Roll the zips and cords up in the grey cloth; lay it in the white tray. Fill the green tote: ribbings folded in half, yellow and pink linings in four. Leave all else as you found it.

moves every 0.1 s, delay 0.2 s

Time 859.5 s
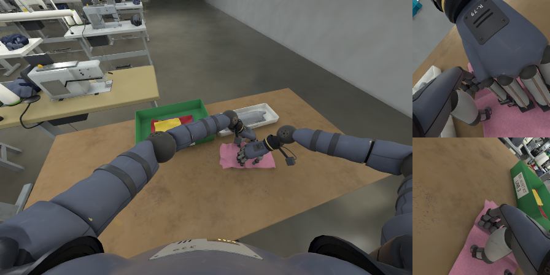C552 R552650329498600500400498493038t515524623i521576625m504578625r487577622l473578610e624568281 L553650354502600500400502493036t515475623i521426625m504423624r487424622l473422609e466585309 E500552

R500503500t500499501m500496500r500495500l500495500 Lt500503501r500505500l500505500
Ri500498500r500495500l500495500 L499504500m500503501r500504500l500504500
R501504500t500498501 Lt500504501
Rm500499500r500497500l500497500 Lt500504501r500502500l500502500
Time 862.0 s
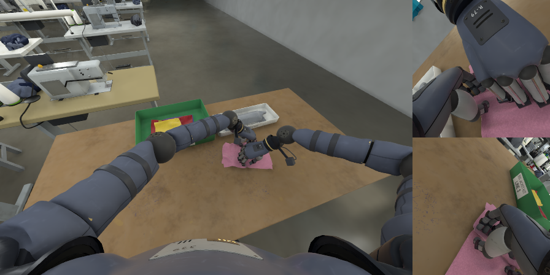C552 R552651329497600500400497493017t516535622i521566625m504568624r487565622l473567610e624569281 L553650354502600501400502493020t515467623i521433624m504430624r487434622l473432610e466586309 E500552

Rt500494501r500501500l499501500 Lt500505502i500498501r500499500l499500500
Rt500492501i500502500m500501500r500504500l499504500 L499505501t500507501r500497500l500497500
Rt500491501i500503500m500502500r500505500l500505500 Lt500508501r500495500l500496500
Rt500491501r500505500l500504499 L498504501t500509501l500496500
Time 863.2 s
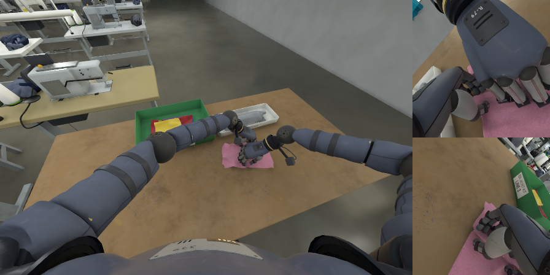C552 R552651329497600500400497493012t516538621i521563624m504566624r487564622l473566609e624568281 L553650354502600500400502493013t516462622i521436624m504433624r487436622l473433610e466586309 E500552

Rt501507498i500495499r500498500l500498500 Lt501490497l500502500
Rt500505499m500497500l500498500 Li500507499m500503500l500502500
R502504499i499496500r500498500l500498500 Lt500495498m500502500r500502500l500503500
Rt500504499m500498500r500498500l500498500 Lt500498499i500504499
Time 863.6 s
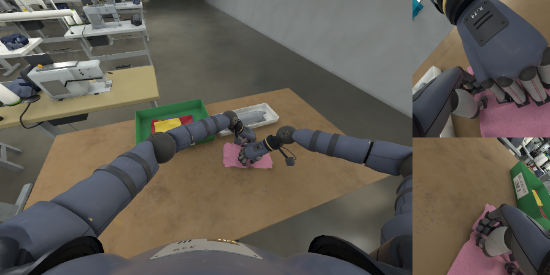C552 R552651329497600500400497493004t516543620i521561623m504563624r487562622l473564609e624569281 L553651354502600500400502493004t517457621i521439624m504436624r487438622l473436610e466586309 E500552

Rt500502500r500497500l500498500 Lt499500501i500502500r500502500
Rt500500501i500497500l500498500 Lt499503502i500501500m500500501r500502500l500501500
Rl500498500
R501502500t500502499i500496499m500499500r500499500l500498500 L498502501t500497499i500503499m500502500r500502500l500502500
R502500500t500505498i500495499m500498500r500498500l500498500 L498501501t500494498i500504499
Rt501509497i500493498m500496500 L499500501t501489495i499507498m500503499
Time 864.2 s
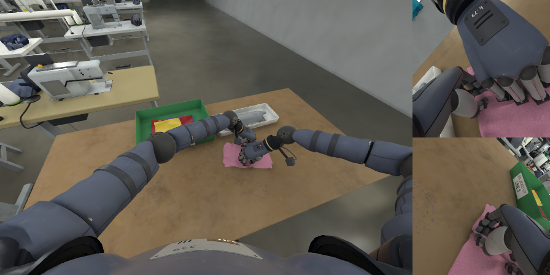C552 R552651329497600500400497493004t516542621i521560624m504561624r487559622l473561609e625569281 L553650354502600500400503493006t516460622i521440624m504437624r487441622l473438610e466586309 E500552

R501499500t501509497 Lt501489495i499507498m500503499
Rt501510496i500492497l500499500 Lt501490496r500501500l500501500
Rt501508497i500493498m500497499r500498500l500498500
Rt501508497 Li500507498
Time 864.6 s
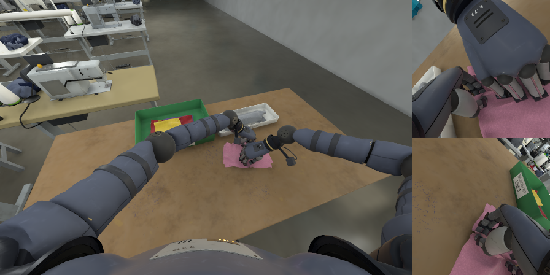C552 R552650328497600500400498493000t516544621i521559624m504559624r487558622l473560609e625568281 L553650354502600500400502493001t516456621i521441624m504439624r487442622l473440609e466586309 E500552

Rt501509497i499492498m500497499 Lm500503500
Rm500497499 Li500508498
Rt501510496i499491497m500496499r500499499l500499500 Lt501490496
Rt501511496r500498499 Lm500503499r500501500l500501500
Lt501489496i499508497
Ri500490497l500499500 L499500500
Lr500501500l500501500
Rt501511495m500496498 Li500509497
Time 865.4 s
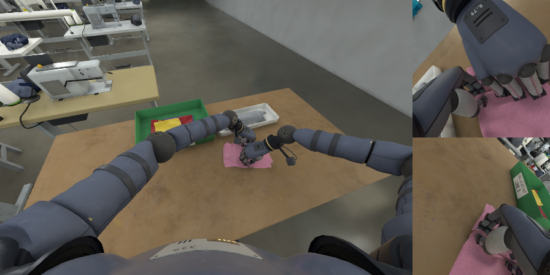C552 R552650328498600500400498493000t516544622i520559625m504558625r487555621l473557609e625568281 L553650354502600500400502493001t516456622i521442625m504440624r487444622l473442609e466586309 E500552

Rt501512495r501498500l500499500 Lm500503499
Ri500489496
hold
Rr500499500
Rm501496499 Lt501489495
Lm501504499
L500500500
R500498500 L500498500
R500496500 L500495500
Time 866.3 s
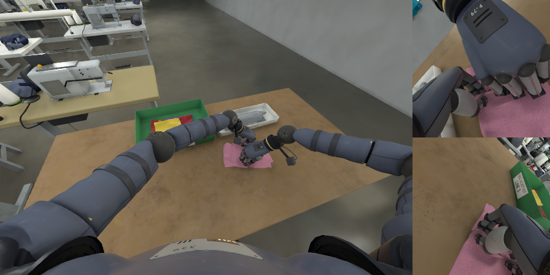C552 R552650328498600500400498493000t516544622i521559625m504557625r487554622l473556609e625568281 L552650354502600500400502493000t516456622i521442625m504440624r487444622l473442609e466586309 E500552

R500492500m500496498 L499492500
R500490500 L499490500
R499487500 L500487500
R499484500 L500484500
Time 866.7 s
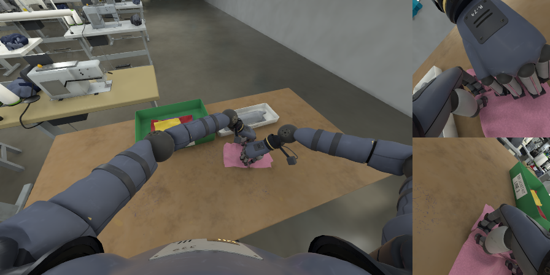C552 R553648328498600500400498493000t516544622i521559625m504557625r487554622l473556609e625567280 L552648354502600500400502493000t516456622i521442625m505441624r487444622l473442609e464584309 E500552

R500481500 L500481500500501500500
R500479500 L500479500e494486507
R500477500500501500500 L500476499e493481509
R500475500 L499474499500501500500e493482508
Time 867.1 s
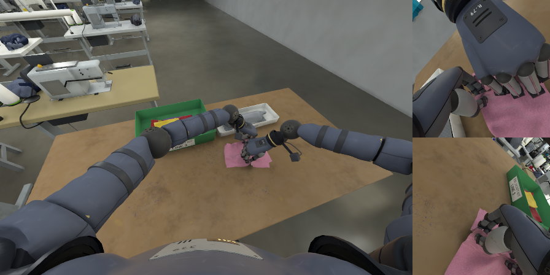C552 R552639328498600500400498493000t516544622i521559625m504557625r487554622l473556609e627564279 L552640354502600500400502494000t516456622i521442625m505441624r487444622l473442609e462580312 E500552

R500472500500501500500 L499473500e494484506
R500471500 L499472500e495485506
R499471500 L499470500e494485505
R498471500 L498470500e494485505
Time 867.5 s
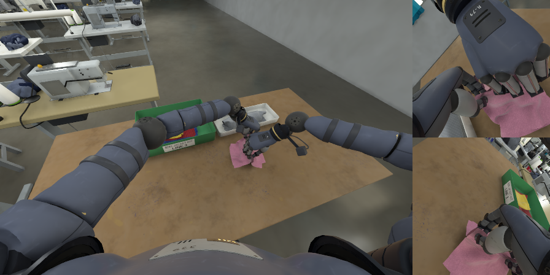C552 R553630328498600500400498495000t516544622i521559625m504557625r487554622l473556609e629560277 L552630354502600501400502495000t516456622i521442625m505441624r487444622l473442609e459573315 E500552

R498471501 L496471500e494485505
R497471501 L496471501r500501500e494482505
R494473501 L494473501e493482505
R492476501 L491476502e490484504
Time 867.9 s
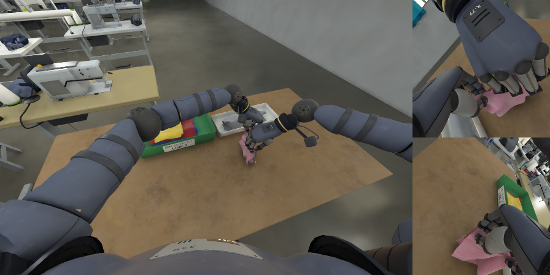C552 R552617329498600500400498495000t516544622i521559625m504557625r487554622l473556609e629556276 L551617354502600500400502495000t516456622i521442625m505441624r487444622l473442609e456566317 E500552

R489480502501499500500 L488480503501500500500
R487483503502499500500 L486483503502499500500
R487487503503499500500 L485487503502499500500
R488489503 L487489503502499500500
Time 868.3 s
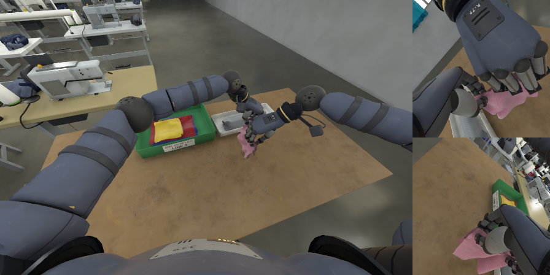C552 R548607330498600501400498494000t516544622i521559625m504557625r487554622l473555609e628553278 L547607355502600502400502494000t516456622i521442625m505441624r487445622l473442609e451561319 E500552

R489491503502499500500e496493508 L488491502502499500500
R491492503502499500500 L489493502502499500500
R492494502502499500500 L491494502502499500500
R493495501 L492495502
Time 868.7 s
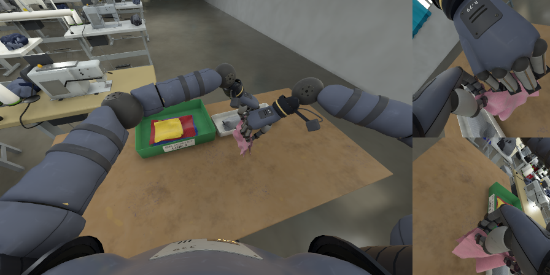C552 R543603331498600505400498492000t516544622i521559625m504557625r487554622l473556609e626550281 L541603356502600505400502493000t516456622i521442625m505441624r487445622l473442609e445559319 E500552

R495497501501500501500 L494496501
R496498501 L496498501501500501500
R498499500501499500500
hold
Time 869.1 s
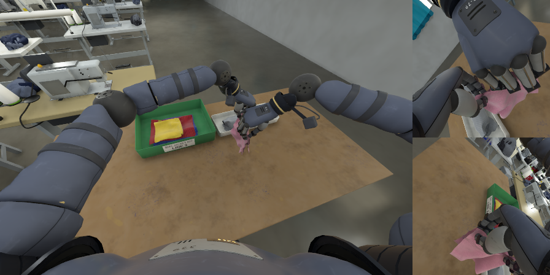C552 R541601332497600506400497492000t516544622i521559625m504557625r487554622l473556609e625550283 L538601357501600507400502492000t516456622i521442625m505441624r487445622l473442609e443558319 E500552

R500500500
hold
hold
hold
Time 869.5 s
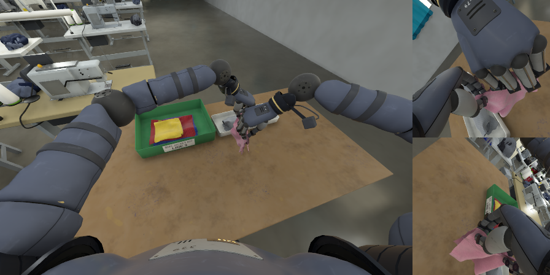C552 R540601332497600507400498491000t516544622i521559625m504557625r487554622l473555609e625550283 L538601357501600507400502492000t516456622i521442625m505441624r487445622l473442609e443557319 E500552

hold
hold
hold
hold
